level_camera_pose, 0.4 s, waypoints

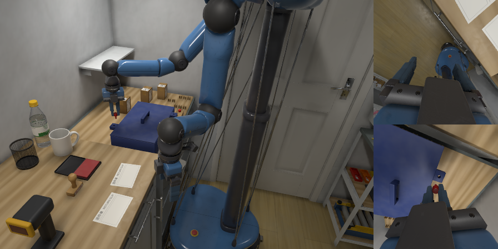R -305 644 1095, 1 100 1, -95 1 -30, 16. L -20 640 624, 0 100 0, -38 0 93, 94. Base. Camera 1639, 3 53 85, 100 -6 0
R424661524501600501405501470016 L495660406500600500462500593094 B500500500

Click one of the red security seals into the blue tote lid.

R421664521500600500405500470000
